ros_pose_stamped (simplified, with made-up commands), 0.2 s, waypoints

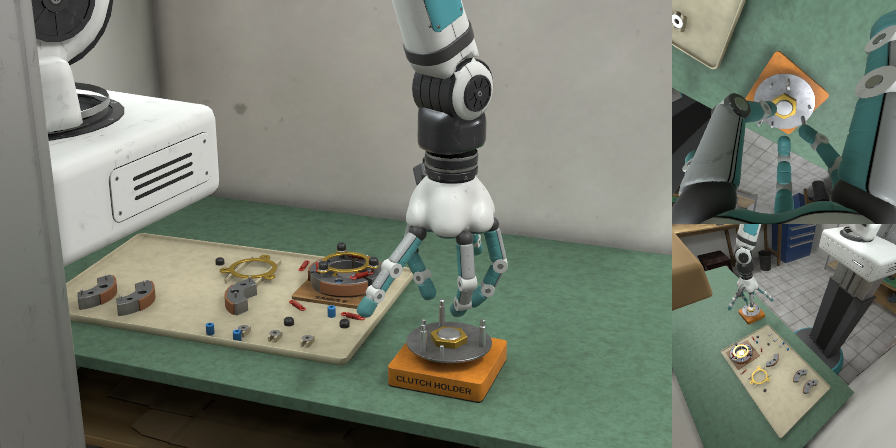R 526 -152 104, 0 0 -100, -14 -99 0, 40, tips 0 -28 146, 112 -36 130, 16 23 146, -16 22 147, -113 -37 129. Base. Camera -559 -677 667, 79 49 -37, 52 -85 -2
pose: {position: {x: 0.5261, y: -0.1518, z: 0.1037}, orientation: {x: -0.998, y: 0.070, z: 0.001, w: 0.001}}
gripper: {position: 0.0397}
thumb: {thumb_x: 0.0000, thumb_y: -0.0281, thumb_z: 0.1465}
index: {index_x: 0.1122, index_y: -0.0362, index_z: 0.1296}
middle: {middle_x: 0.0162, middle_y: 0.0229, middle_z: 0.1462}
ring: {ring_x: -0.0159, ring_y: 0.0224, ring_z: 0.1465}
little: {little_x: -0.1128, little_y: -0.0366, little_z: 0.1290}
base: {forward: 0.0000, left: 0.0000, turn_left: 0.000}

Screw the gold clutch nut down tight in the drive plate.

pose: {position: {x: 0.5258, y: -0.1519, z: 0.1011}, orientation: {x: -0.999, y: 0.048, z: 0.001, w: 0.001}}
gripper: {position: 0.0361}
thumb: {thumb_x: 0.0000, thumb_y: -0.0246, thumb_z: 0.1465}
index: {index_x: 0.1124, index_y: -0.0362, index_z: 0.1294}
middle: {middle_x: 0.0152, middle_y: 0.0204, middle_z: 0.1462}
ring: {ring_x: -0.0144, ring_y: 0.0203, ring_z: 0.1465}
little: {little_x: -0.1126, little_y: -0.0364, little_z: 0.1289}
base: {forward: 0.0001, left: 0.0000, turn_left: 0.000}
